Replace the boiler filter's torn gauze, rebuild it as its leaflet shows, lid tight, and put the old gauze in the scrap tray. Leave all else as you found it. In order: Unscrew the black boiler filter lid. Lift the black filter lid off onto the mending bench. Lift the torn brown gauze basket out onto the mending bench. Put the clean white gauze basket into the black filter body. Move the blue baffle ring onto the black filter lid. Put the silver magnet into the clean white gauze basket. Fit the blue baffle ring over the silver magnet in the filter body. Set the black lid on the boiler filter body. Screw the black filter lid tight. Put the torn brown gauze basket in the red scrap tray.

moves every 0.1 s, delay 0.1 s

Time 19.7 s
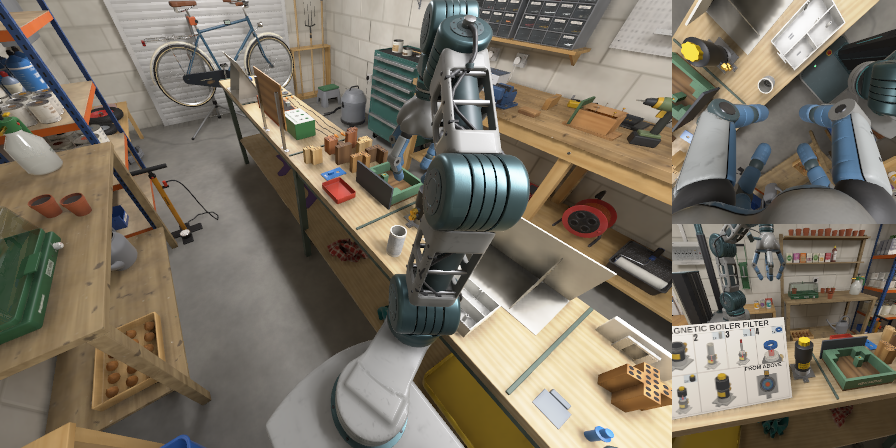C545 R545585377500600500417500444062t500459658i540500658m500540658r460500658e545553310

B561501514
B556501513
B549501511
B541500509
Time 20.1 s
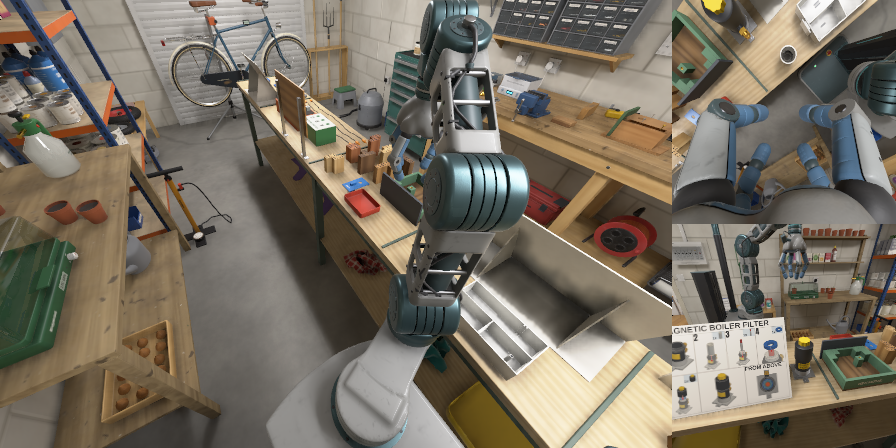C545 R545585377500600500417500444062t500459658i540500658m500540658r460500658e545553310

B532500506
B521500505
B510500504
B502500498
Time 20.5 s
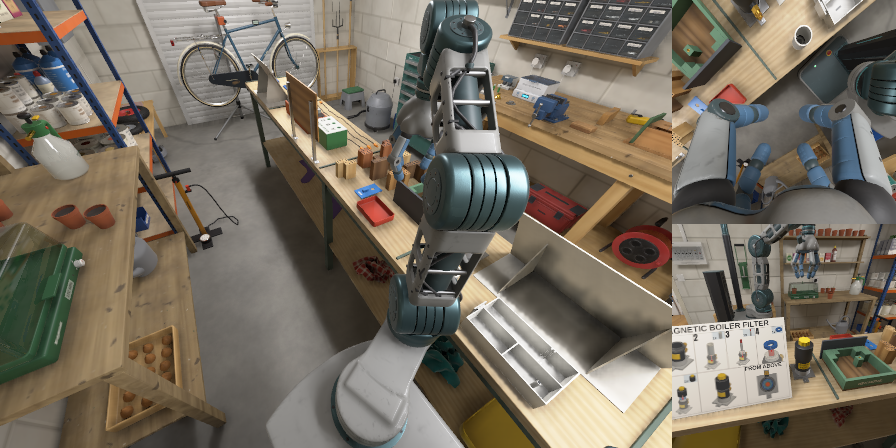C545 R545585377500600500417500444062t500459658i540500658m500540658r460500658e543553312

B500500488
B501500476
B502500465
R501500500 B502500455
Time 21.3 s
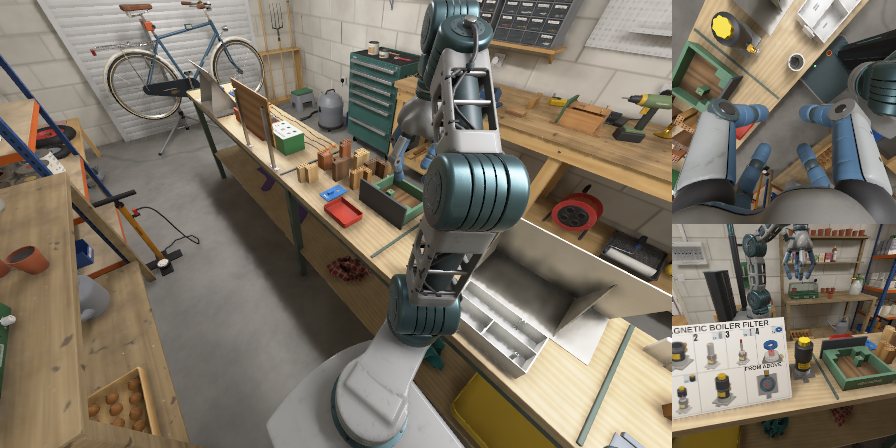C545 R545585377500600500417500444062t500459658i540500658m500540658r460500658e542553313

B505500425
B505500422
R500500500 B505500421
B505500422
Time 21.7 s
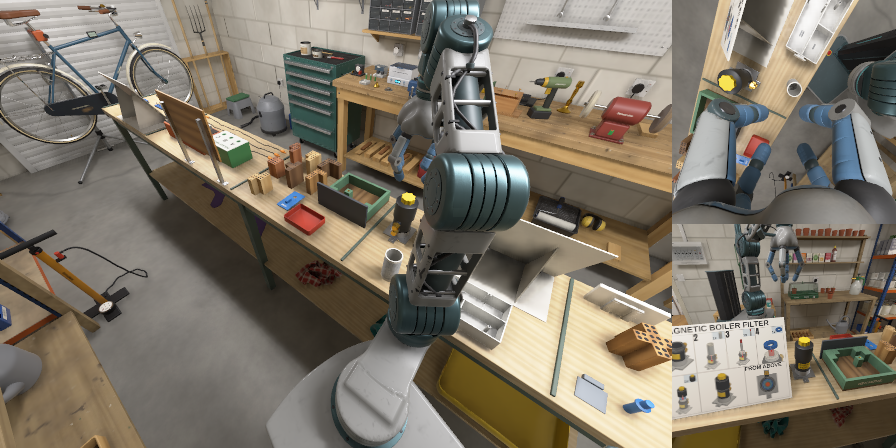C545 R545585377500600500417500444062t500459658i540500658m500540658r460500658e542553313

B505500425
B504500429
B504500434
B503500441
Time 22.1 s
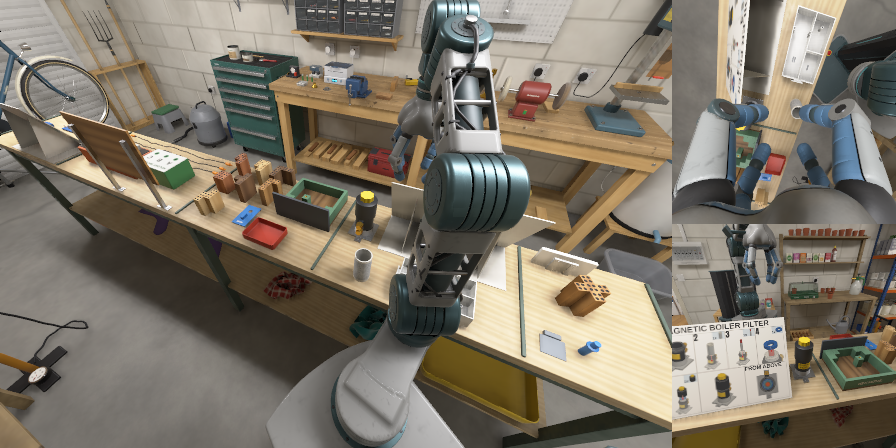C545 R546585377500600500417500444062t500459658i540500658m500540658r460500658e542553313

B503500450
B503500460
R499500501 B502500469
B501500479
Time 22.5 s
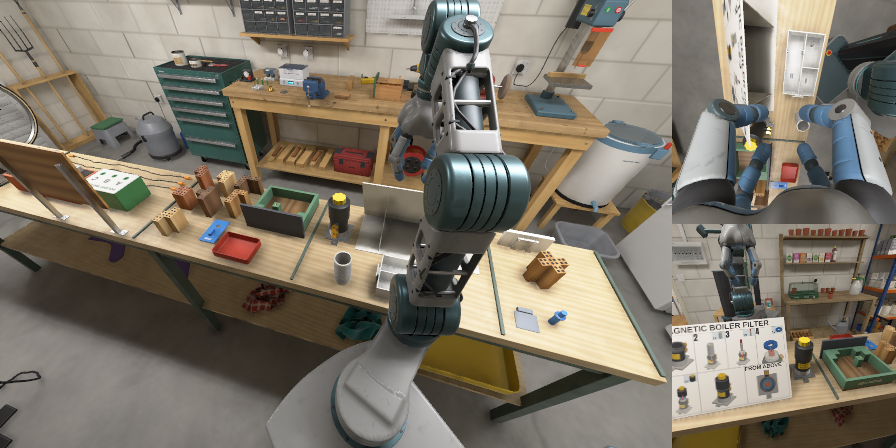C545 R546585377500600500417500444062t500459658i540500658m500540658r460500658e543553313

B501500490
R499500500
R498500500
hold
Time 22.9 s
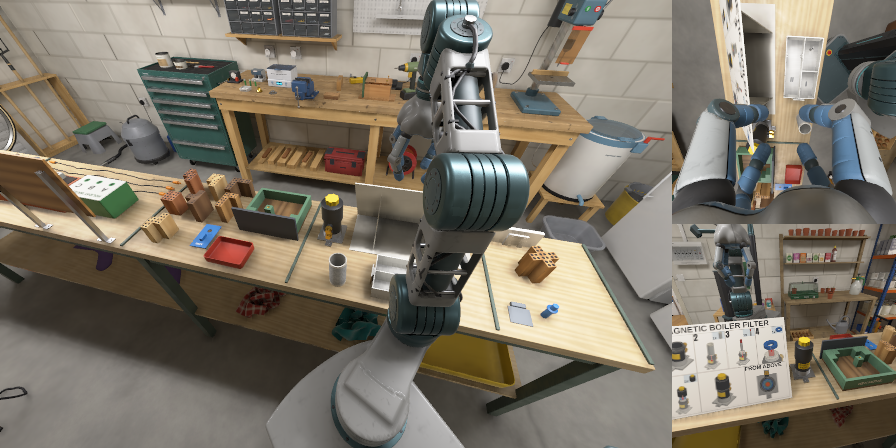C545 R545585377500600500417500444062t500459658i540500658m500540658r460500658e543553313

hold
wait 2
R500500501500501500500
R499500502500504500500
R497501504500507500500
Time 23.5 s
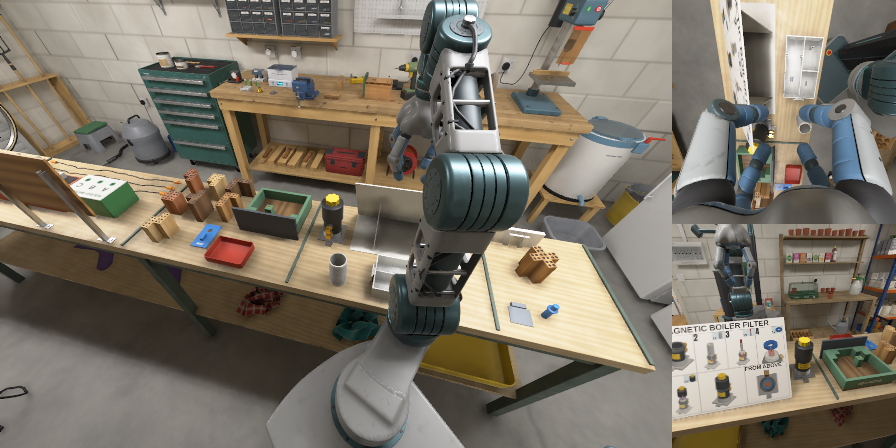C545 R545585377500600500417500444062t500459658i540500658m500540658r460500658e543553313

R496501506500510500500
R495502507500514500500
R494502509500518500500
R492503511500521500500
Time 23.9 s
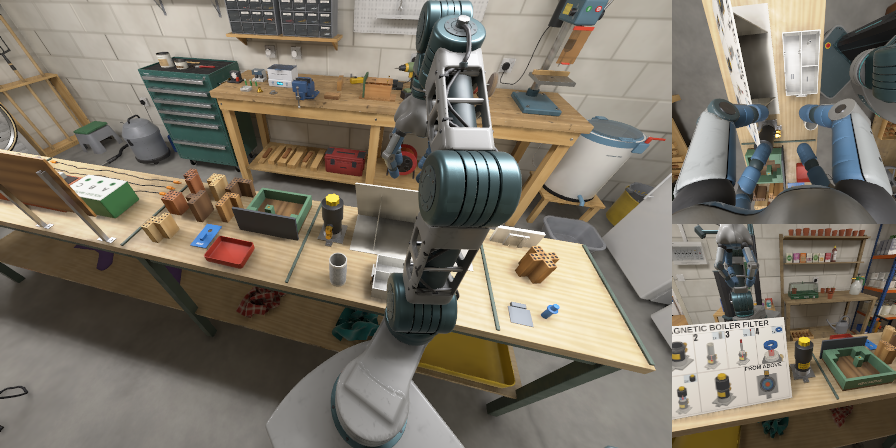C545 R544585379500600500410500457062t500459658i540500658m500540658r460500658e541553315

R490503512500524500500
R489503513500526500500
R488503514500529500500
R487504516500532500500
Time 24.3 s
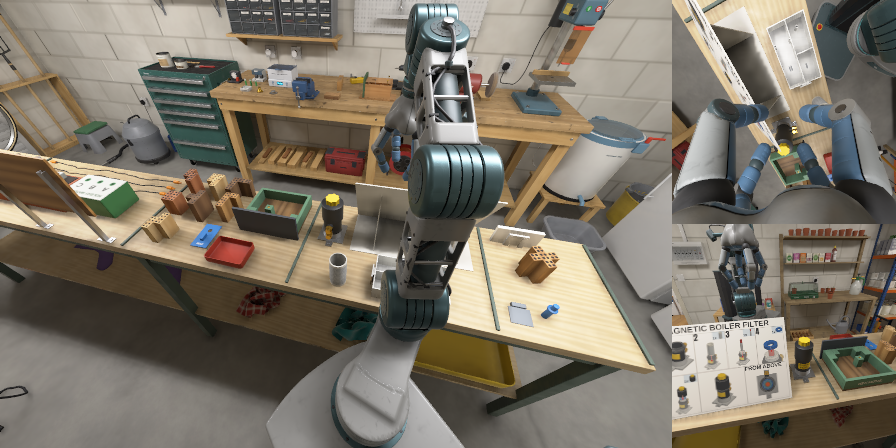C545 R540586384500600500401500489062t500459658i540500658m500540658r460500658e538553320

R486505516500534500500
R485506517500536500500
R484506517500538500500
R483506517500540500500
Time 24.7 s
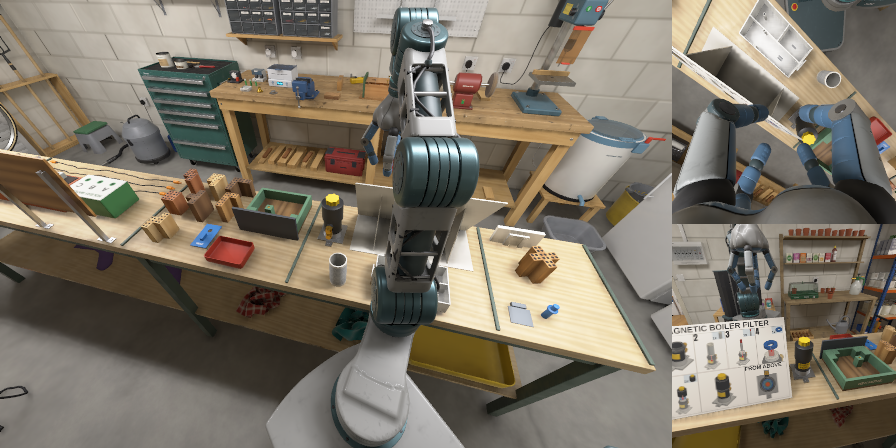C545 R534588391500600500407500538062t500459658i540500658m500540658r460500658e533554326

R482506516500541500500
R482506516500541499500
R481507516500542499500
R481507515501543500500
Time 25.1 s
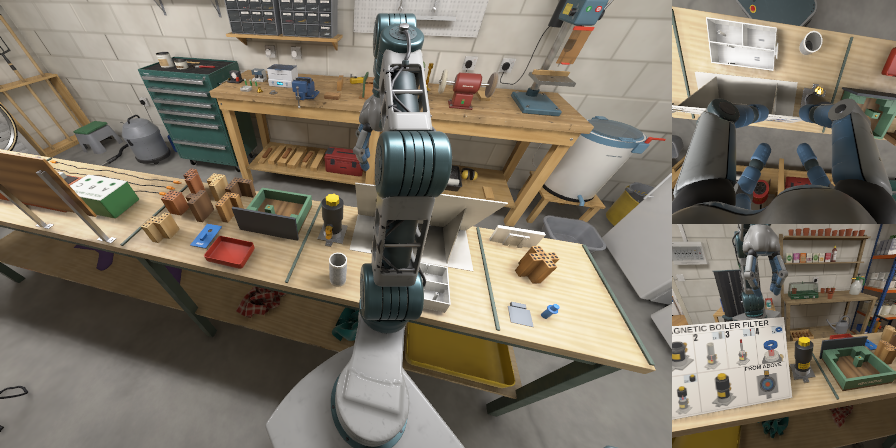C545 R527591398500600500444500583062t500459658i540500658m500540658r460500658e527554332

R481507514501543500500
R481507513500542500500
R480508513500541500500
R481508512501541500500
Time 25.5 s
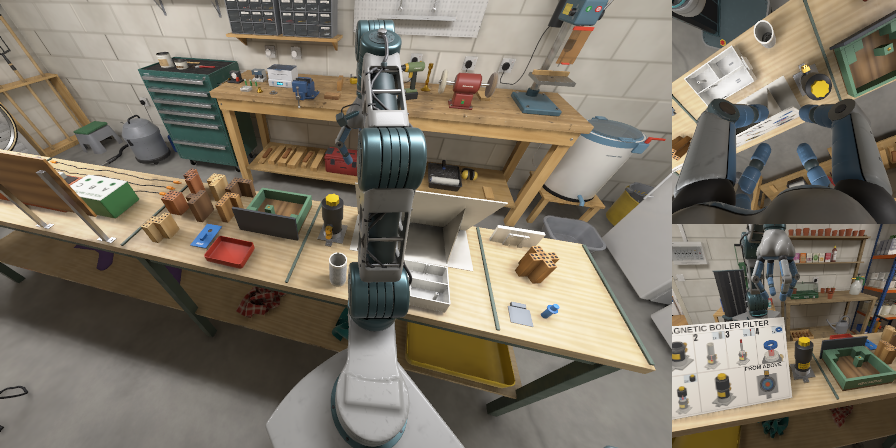C545 R519594404500600500503500600062t500459658i540500658m500540658r460500658e520556337

R482507510501540500500
R482506509500538500500
R483507509500536500500e482503508
R484507508500534500500
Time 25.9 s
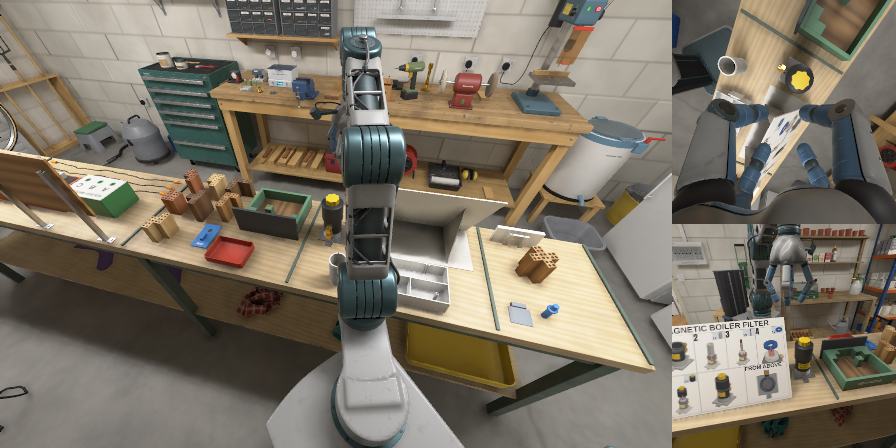C545 R511597409500600500557500582062t500459658i540500658m500540658r460500658e514557341

R485506506501531500500
R487506505501528500500
R489506504500526500500
R489505504500523500500
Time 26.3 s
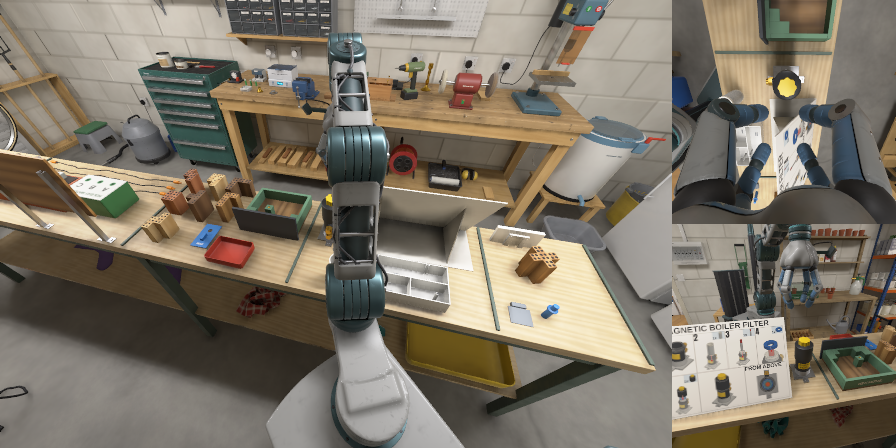C545 R504600411500600500588500548062t500459658i540500658m500540658r460500658e508558343

R490504504500520500500
R492503503500516500500
R494502502500513500500
R496502501500509500500
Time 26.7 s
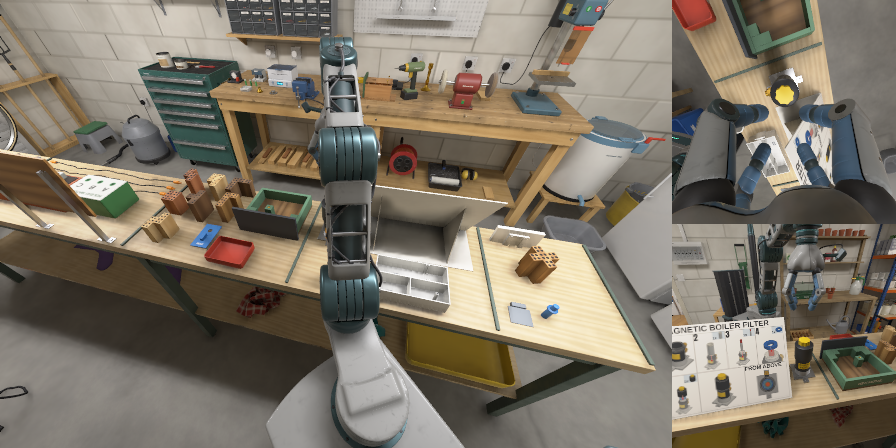C545 R500602413500600500598500520062t500459658i540500658m500540658r460500658e505559345

R498501500500506500500
hold
R499500500
hold
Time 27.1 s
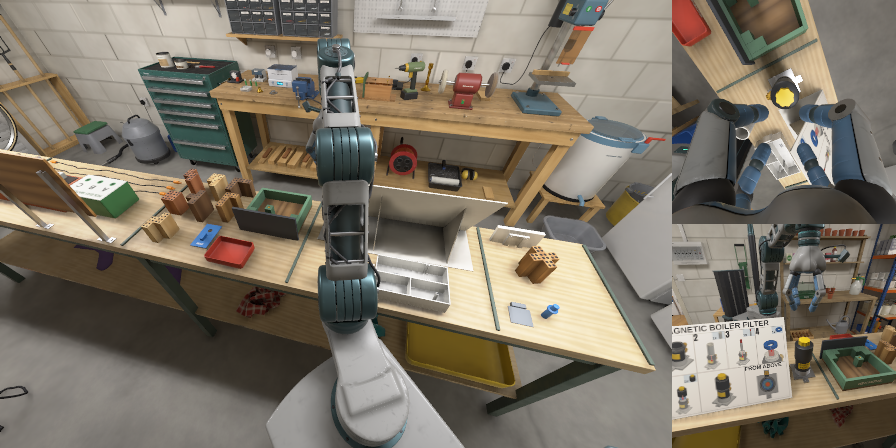C545 R499602413500600500599500510062t500459658i540500658m500540658r460500658e504559345

hold
hold
R499520502e495499495
R497539504500499500500
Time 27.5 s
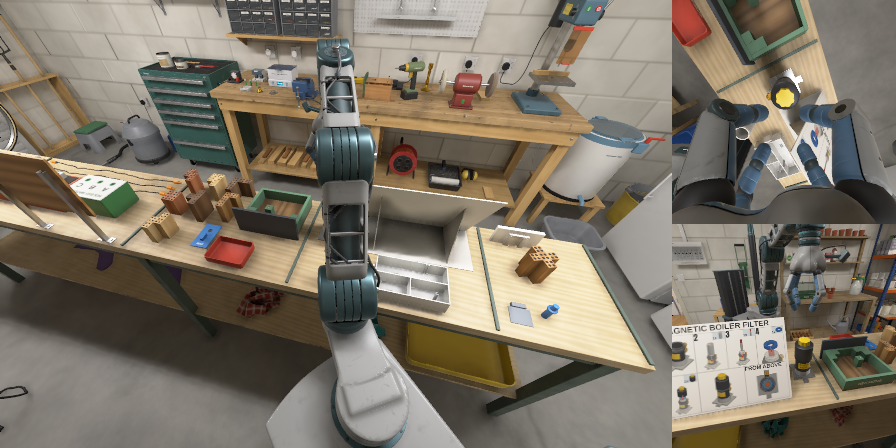C545 R499602413500600500599500510062t500459658i540500658m500540658r460500658e504559345

R496549504500498500500
R497548504501498500500
R498546502501497500500
R498543501501497500500
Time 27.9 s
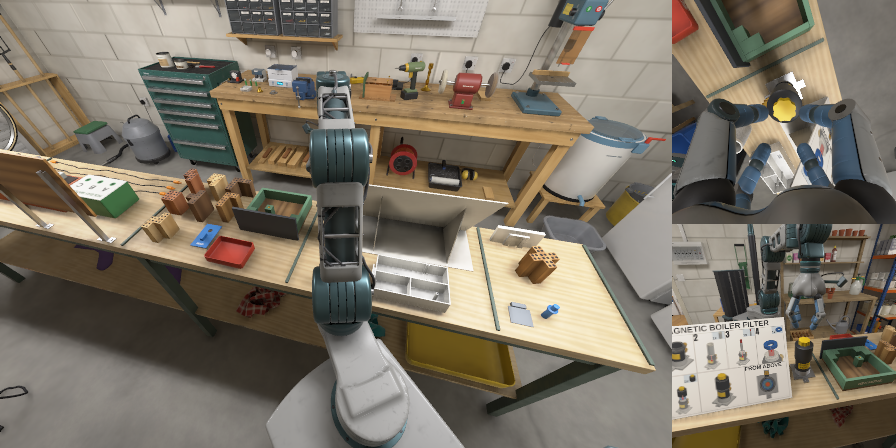C545 R498621415500600500599500512062t500459658i540500658m500540658r460500658e502559343

R499535500500498500500
R500524500500499500500
R500512500
R500504500
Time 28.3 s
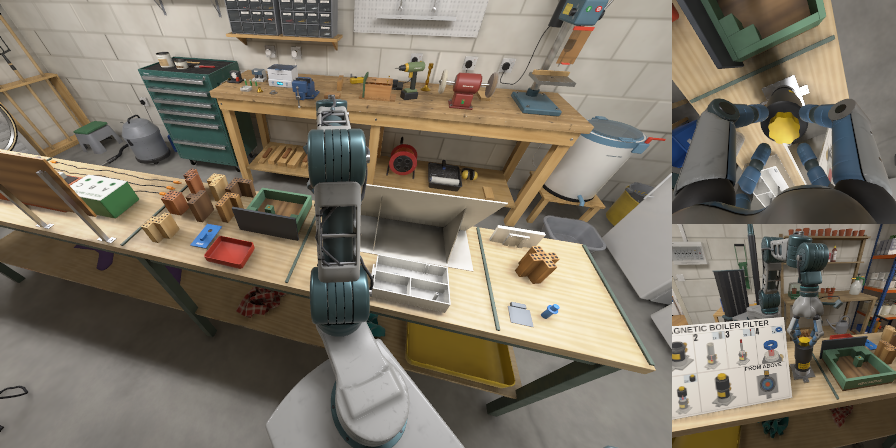C545 R497636415500600499599500516062t500459658i540500658m500540658r460500658e501560344

hold
hold
hold
Rt500505500i495500500m500495500r505500500
hold
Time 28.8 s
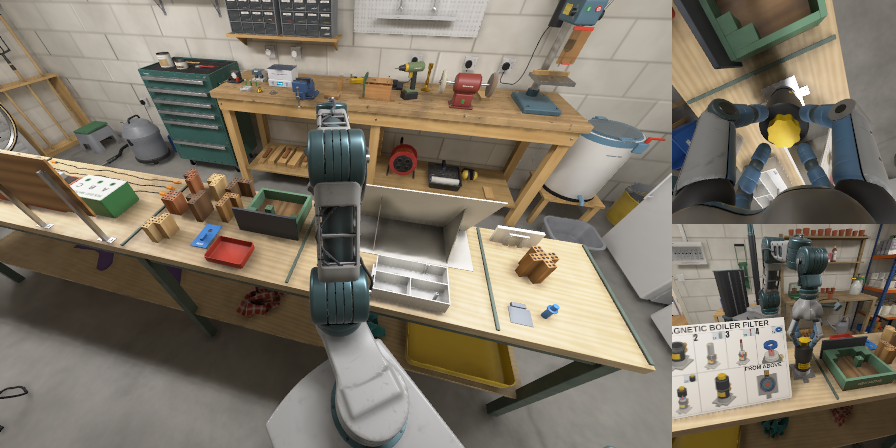C545 R497637415500600500599500516061t500460658i540500658m500540658r460500658e501560344

Rt500505500i495500500m500495500r505500500
Rt500505500i495500500m500495500r505500500
Rt500505500i495500500m500495500r505500500
Rt500505500i495500500m500495500r505500500
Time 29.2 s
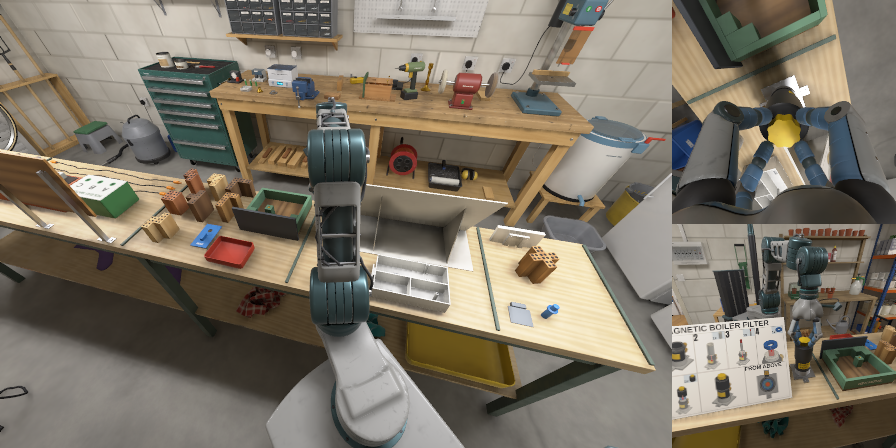C545 R497637415500600500599500516048t500467658i534500658m500534658r466500658e501560344

Rt500505500i495500500m500495500r505500500
Rt500505500i495500500m500500499r501500500
Rt500501499i498500499m500497499r502500499
Rt500510495i484500493m500482493r517500493
Rt500518491i473500486m500470486r529500486
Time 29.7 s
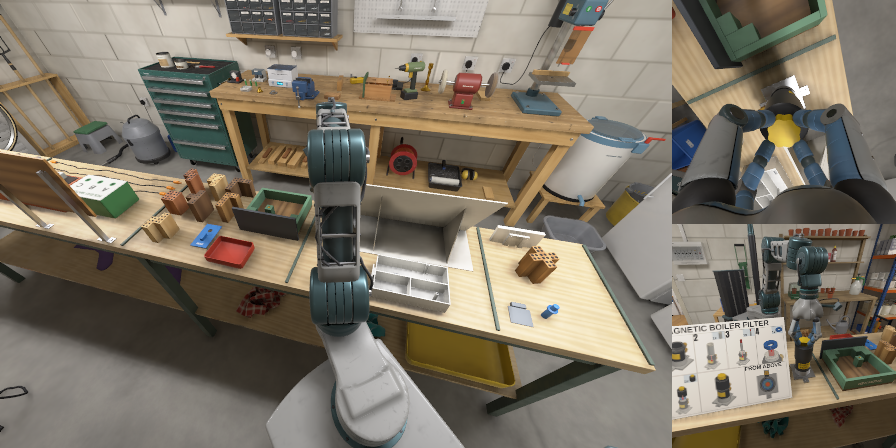C545 R497637415500600500599500516042t500471658i530500658m500532658r469500658e501559344

Rt500520491i470500484m500468484r531500484
R500499500500499500500t500521490i467500482m500466482r534500482
R501499500500492500500t500523488i464500479m500463478r537500478
R502498499500482500500t500525487i463500478m500461477r538500477
R502498499500466500500
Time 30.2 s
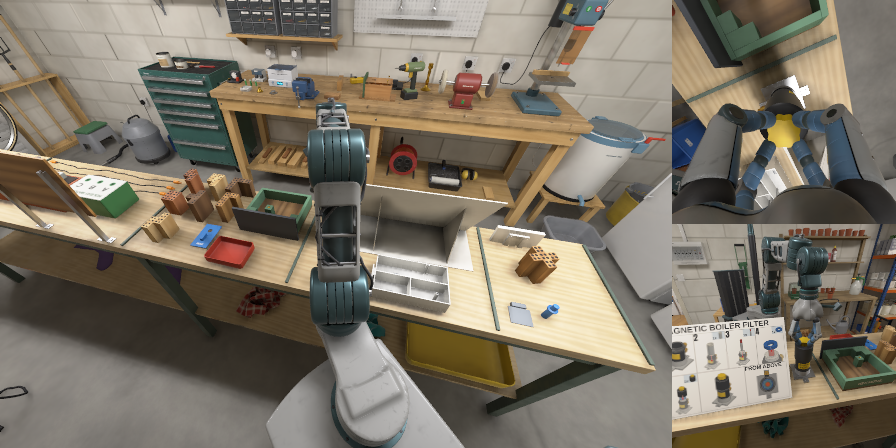C545 R497637415500600500598500519038t500472656i528500657m500530657r471500657e501560344

R502498500500452501500
R502498500500444501500
R503498500500443500500
R503498500500443500500
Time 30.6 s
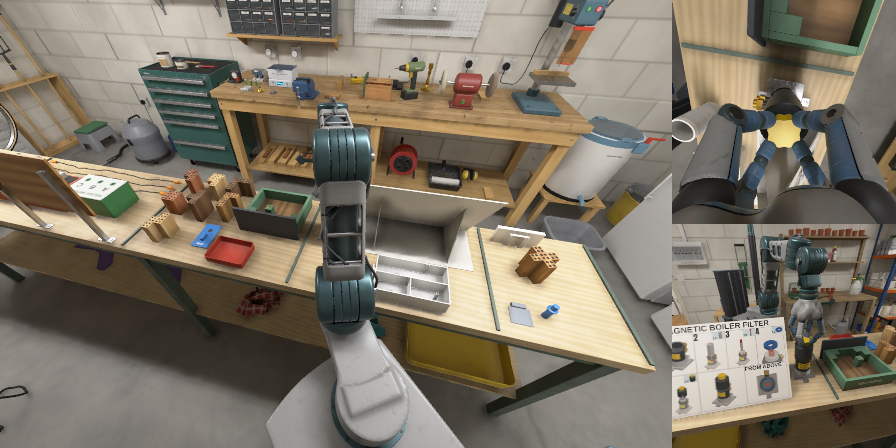C545 R497637415500600500569500572038t500472656i528500657m500529657r471500657e503559344

R503499500500443500500
R503499501500443500500
R502499501500444500500
R502499501500444500500
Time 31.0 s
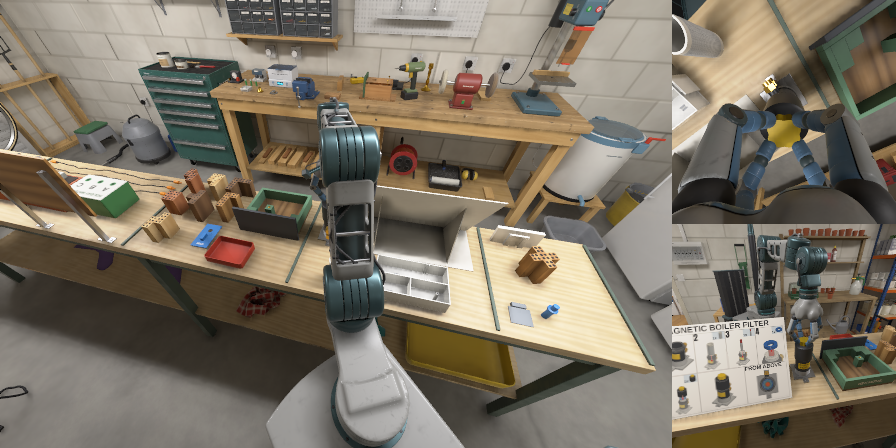C545 R498637415500600500494500600038t500472656i528500657m500529657r471500657e506559344

R502499501500444500500
R502499501500444500500
R502499501500443500500
R501499501500443500500
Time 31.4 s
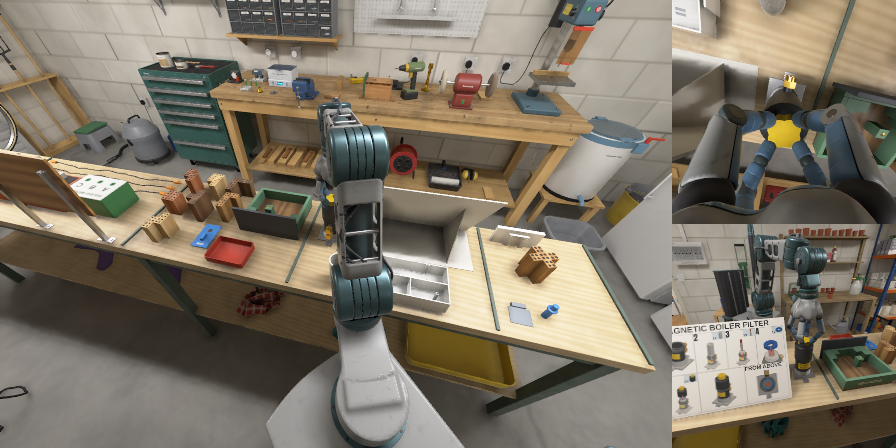C545 R498637415500600500424500565038t500472656i528500657m500529657r471500657e509558345

R501499501500444500500
R501499501500444500500
R501499501500444499500
R501500501500444499500
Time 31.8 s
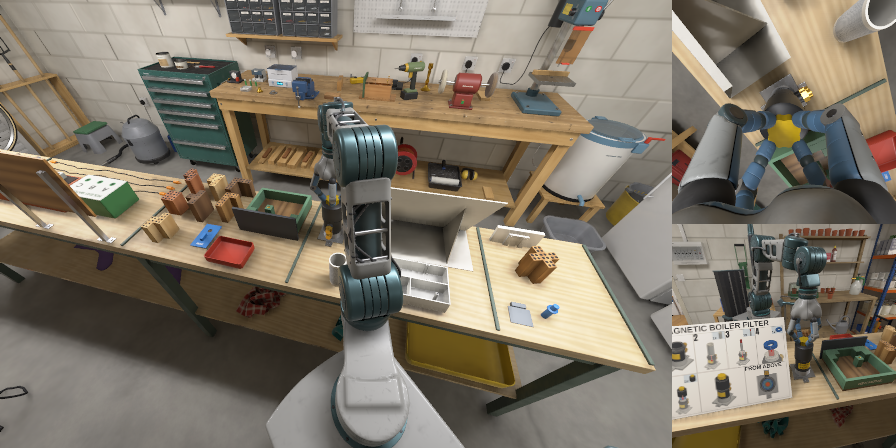C545 R498637415499600500401499489038t500472656i528500657m500530657r471500657e513559345

R501500500500444500500
R500500500500444500500
R500500500500444500500
R500500500500444500500
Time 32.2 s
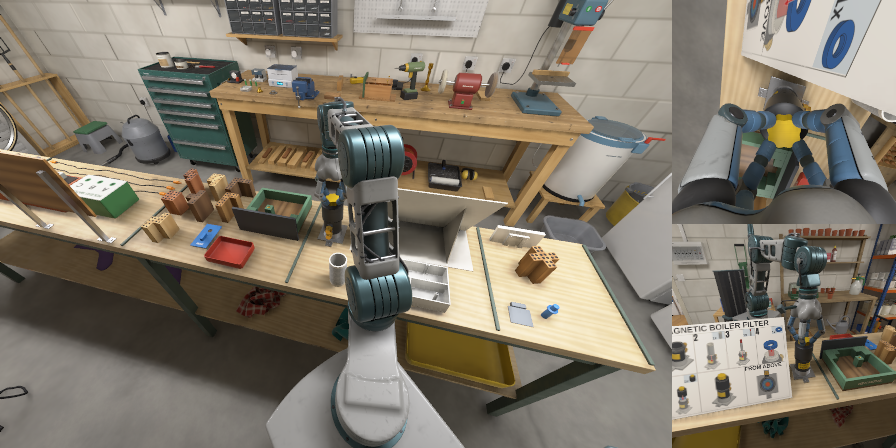C545 R498637415500600500440500420038t500472656i528500657m500530657r471500657e515559346

R500500500500447500500
R501500499500466500500
R501500499500487500500
hold
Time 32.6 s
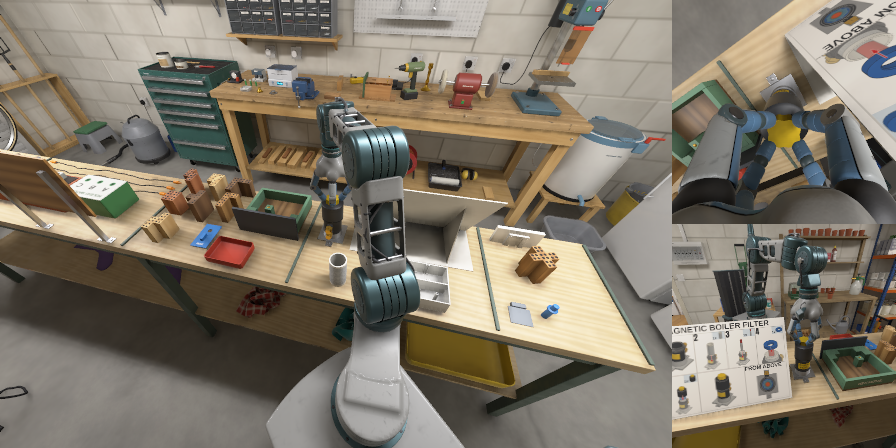C545 R498636415500600500505500400038t500472656i528500657m500529657r471500657e517560347

hold
R500500499t500518491i471501484m500470484r530501484
R499499499t500506498i490500496m500489496r511500496
Rt500499500i501500500m500501500r499500500
R499499500501503500500t500497500i503500500m500503500r497500500
R499500500501509500500t500495500i505500500m500505500r495500500
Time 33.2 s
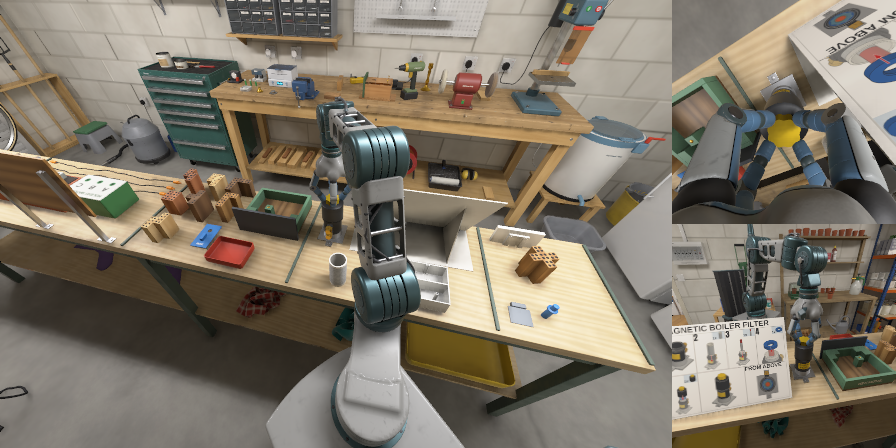C545 R498636415500600500507500400042t500470657i530500657m500531658r469500657e517560347

R499500500500517500500t500494500i506500500m500505500r494500500
R500500500500531500500i505500500r496500500
R500500500500544500500t500497501
R500500499500551500500i501500500
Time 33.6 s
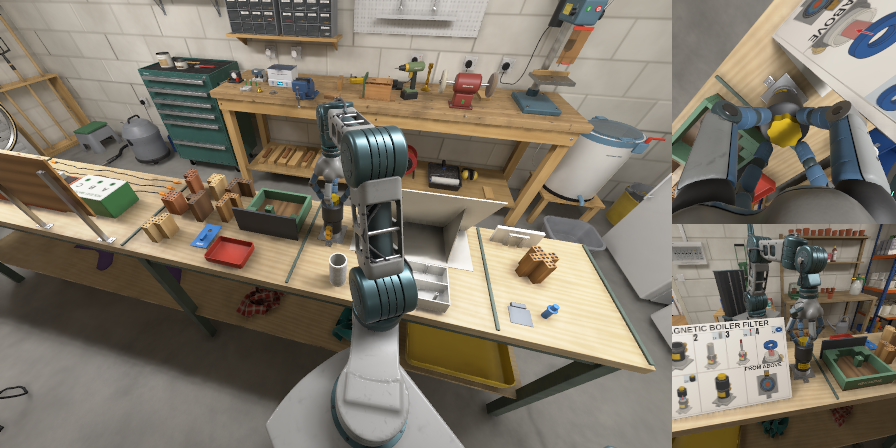C545 R497636415500600500473500404053t500464657i536500657m500536658r464500657e516560346

R500500500500553500500
R500500500500553500500
R500499500500553500500
R500499500500552500500
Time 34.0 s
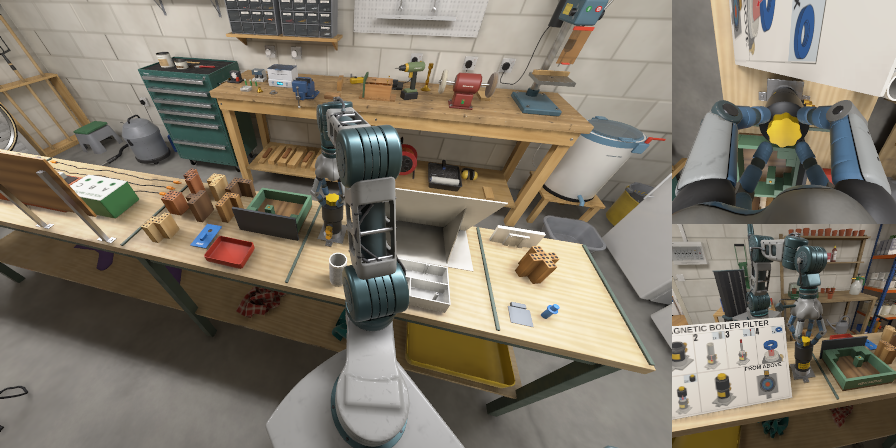C545 R497636415500600500414500449054t500463658i536500657m500537658r464500657e514559346

R500500500499552500500
R500500500499553500500
R500500500500553500500
R500500500500552500500
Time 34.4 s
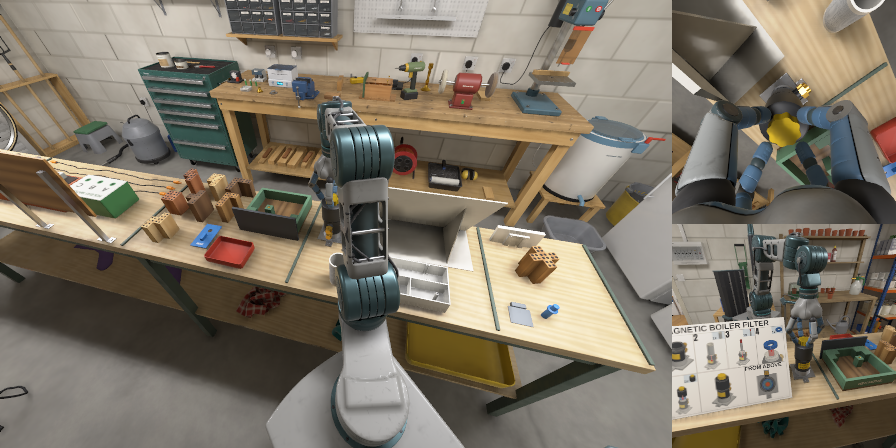C545 R497636415500600500403500523054t500463658i536500657m500537658r464500657e511559345

R500500500500552500500
R500500500500553500500
R500500500500553500500
R500500500500552500500
